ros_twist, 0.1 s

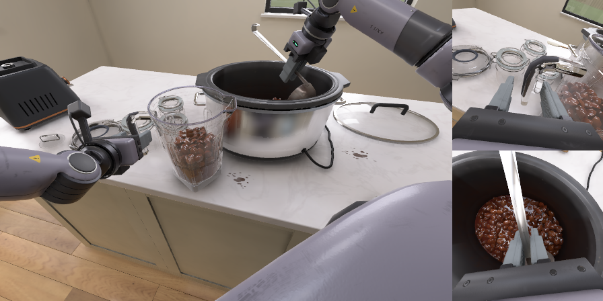R 539 -480 215, 42 1 -91, 2 -100 0, 16. L 575 -42 135, 79 -49 -38, -49 -87 8, 50. Camera 131 -42 438, 65 -37 -67, -50 -87 0

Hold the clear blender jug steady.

right_twist: {linear: {x: 0.000, y: 0.000, z: 0.000}, angular: {x: 0.00, y: 0.00, z: 0.00}}
right_gripper: {position: 0.000}
left_twist: {linear: {x: 0.036, y: -0.016, z: -0.013}, angular: {x: 0.06, y: 0.03, z: 0.00}}
left_gripper: {position: 0.050}
